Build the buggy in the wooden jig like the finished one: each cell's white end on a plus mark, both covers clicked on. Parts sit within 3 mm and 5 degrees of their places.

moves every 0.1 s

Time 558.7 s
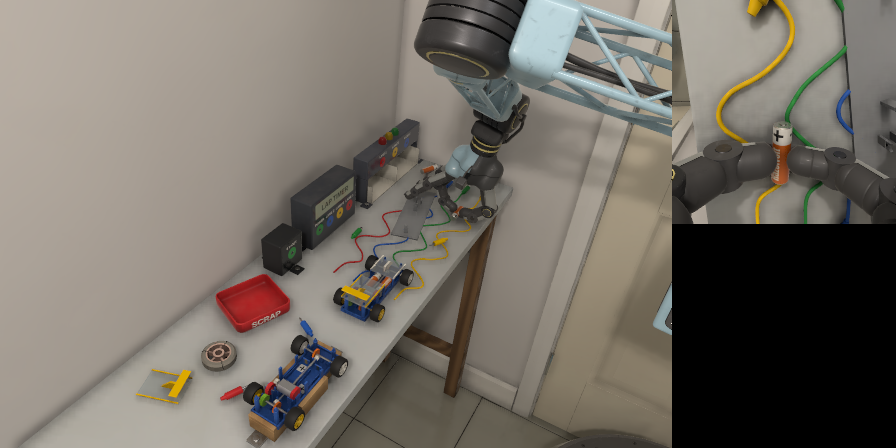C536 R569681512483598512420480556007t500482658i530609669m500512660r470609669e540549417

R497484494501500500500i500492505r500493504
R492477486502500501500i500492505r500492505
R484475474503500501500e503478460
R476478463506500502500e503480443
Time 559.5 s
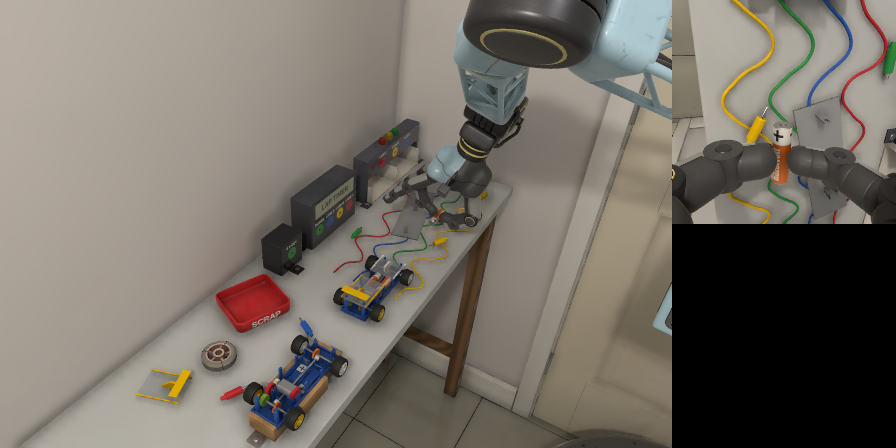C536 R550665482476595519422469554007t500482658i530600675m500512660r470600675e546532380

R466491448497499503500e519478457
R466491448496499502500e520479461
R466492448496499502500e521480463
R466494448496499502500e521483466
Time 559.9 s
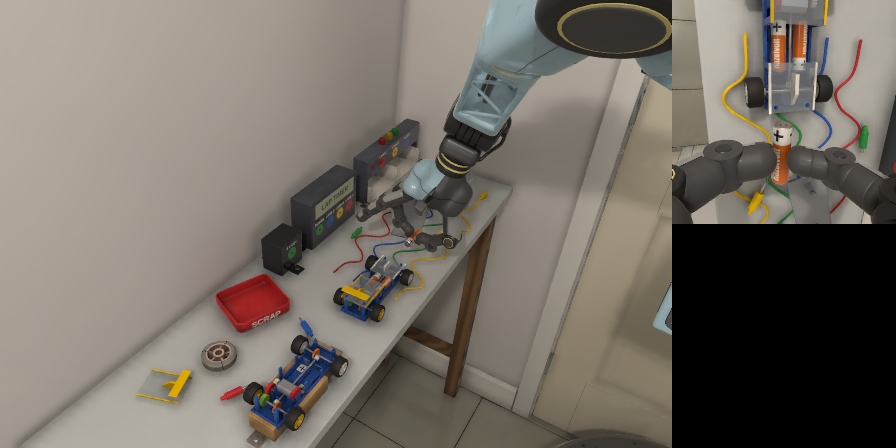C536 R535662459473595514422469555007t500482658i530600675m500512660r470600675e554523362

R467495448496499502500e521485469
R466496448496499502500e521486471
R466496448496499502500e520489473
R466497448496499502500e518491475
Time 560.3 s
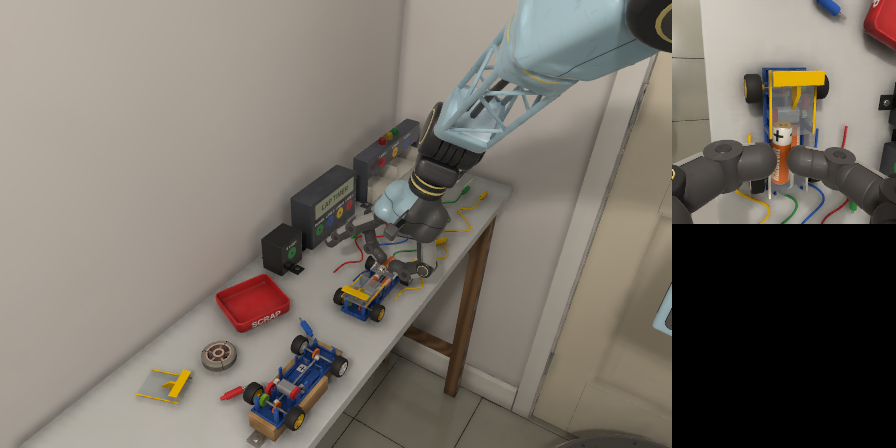C536 R520660436470595509422471556007t500482658i530600675m500512660r470600675e564517349

R466498448496499502500e517493477
R465500448496499502500e515496478
R466501448497499500500e513500478
R466502447498499497500e511505476
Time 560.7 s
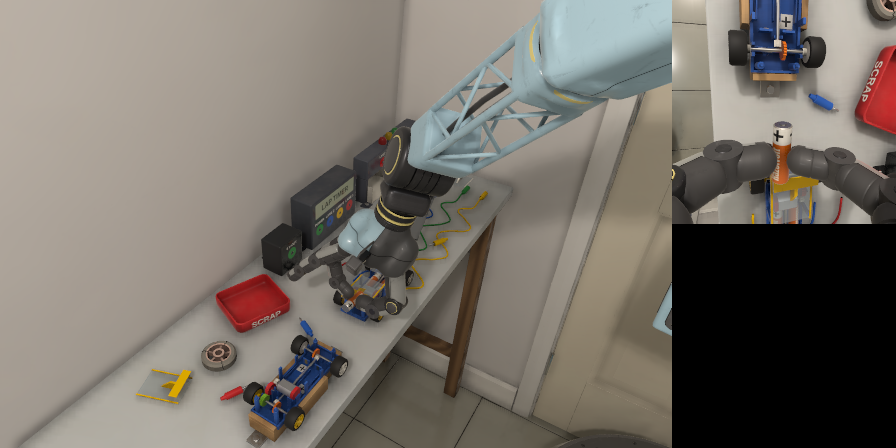C536 R505660413470595504422473556007t500482658i530600675m500512660r470600675e570516339

R466504450500500494500e509514472
R469507455503501492500e506525468
R472508460504501490500e503533466
R479509468503500492500e501531473
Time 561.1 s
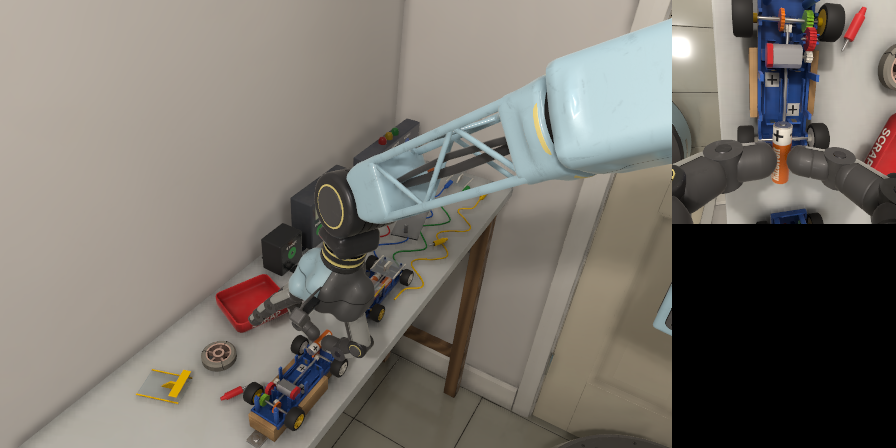C536 R494662396481598508419480556007t500482658i530600675m500512660r470600675e573526325

R485511478502500496500
R492509488
R497506495500500500500
R499504499
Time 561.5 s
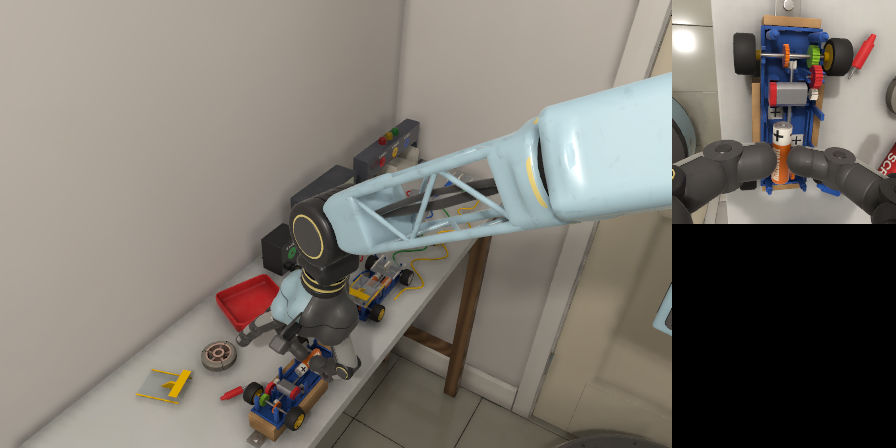C536 R490667389486598510419483555007t500482658i530600675m500512660r470600675e572533320

R500502500
hold
hold
hold
R500506500501500499500
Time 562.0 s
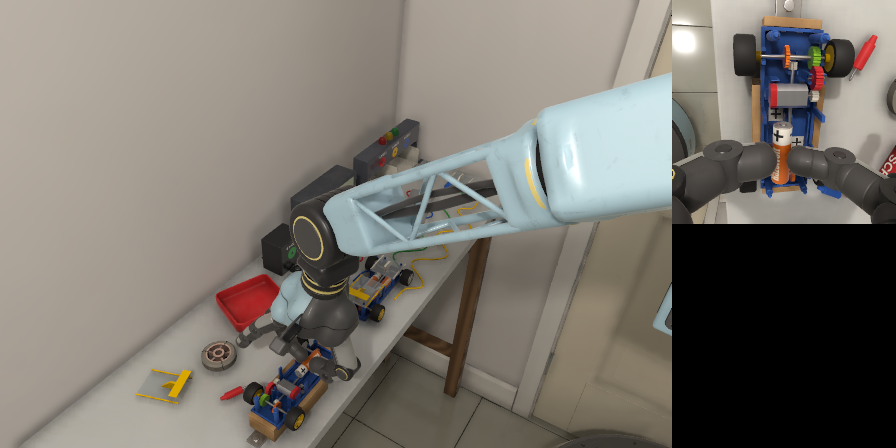C536 R490667389485598510419483555007t500482658i530600675m500512660r470600675e572533320

R499513501503500498500
R499515501
R500511500
R501506500
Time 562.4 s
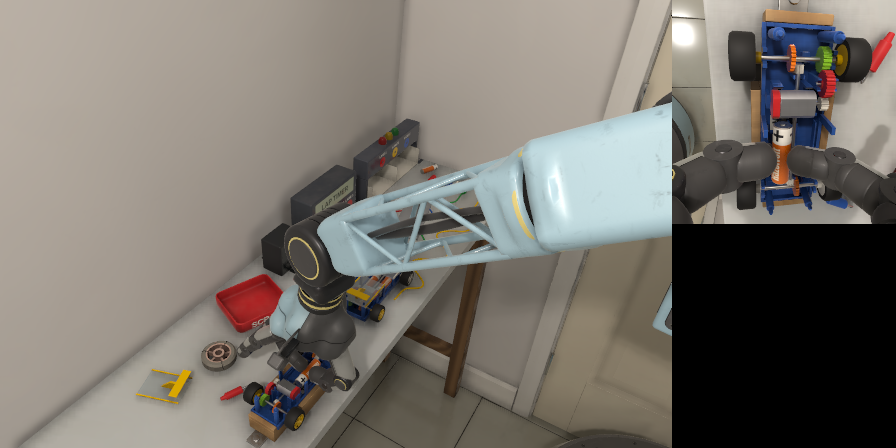C536 R489672389487598512418483555007t500482658i530600675m500512660r470600675e571538319

R500504500
R500503500
R501502501
R501502501e500505497
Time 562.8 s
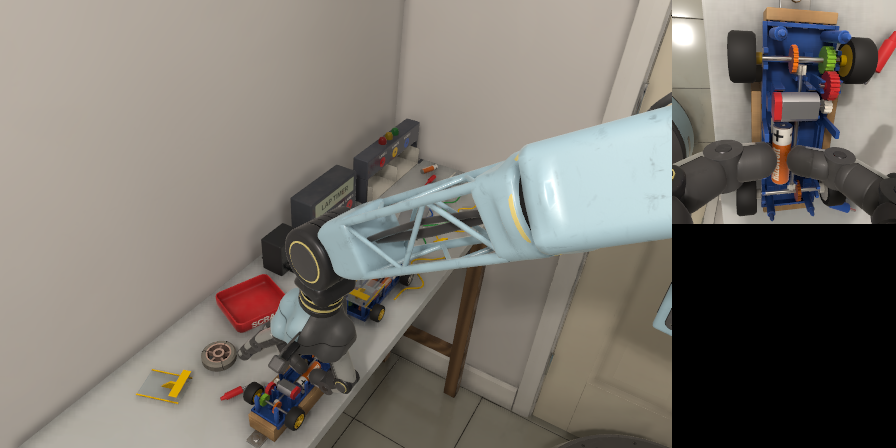C536 R490674389487598512418483555007t500482658i530600675m500512660r470600675e570539320

R500502500e500505497
R500502500e499504499
Re500500500
hold
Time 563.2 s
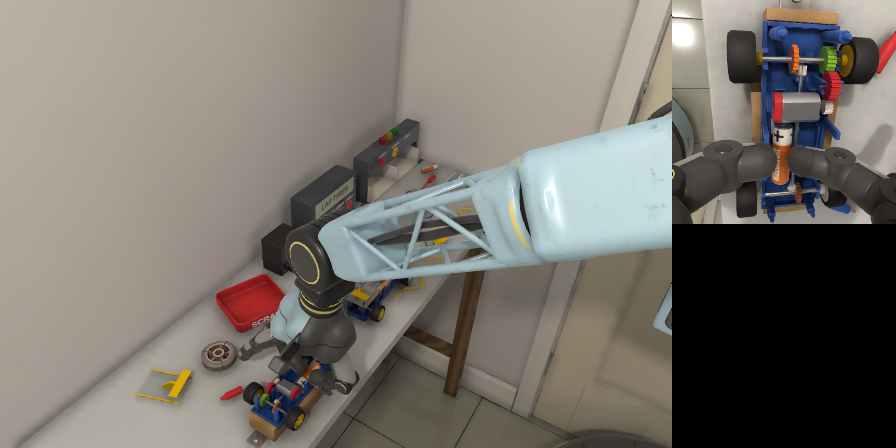C536 R489674389487598512418482555007t500483658i530600675m500512660r470600675e570540319

hold
Rt500503499m500496498
Rt500500501m500499500
Rt500499500m500501500
hold
Rt500498500m500502500
hold
R500499500t500499500
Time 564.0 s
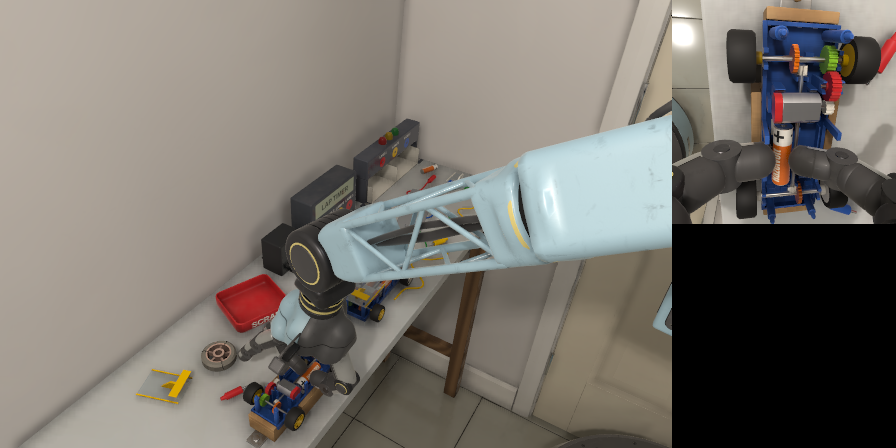C536 R490675389487598512418482555010t500481658i530600675m500514660r470600675e570540319

R500497500t500501500i500507496m500502500r500507496
R500494500497501497500i500514491r500514491
R500493501492501493500i500519487r500514491
R499494502491500493500i500517488r500513491
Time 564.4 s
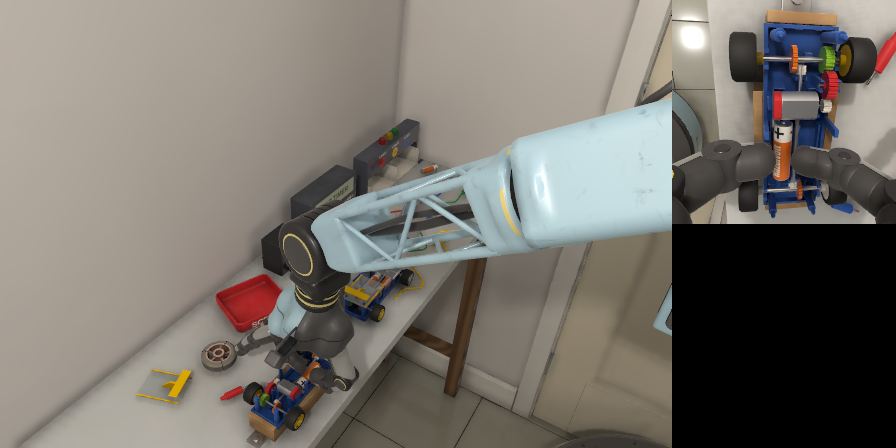C536 R490673389490599509418487556011t500482658i530608670m500515660r470608670e568538323

R499496501495500496500i500512490r500513490
Ri500507494r500510491
Rr500507494
hold
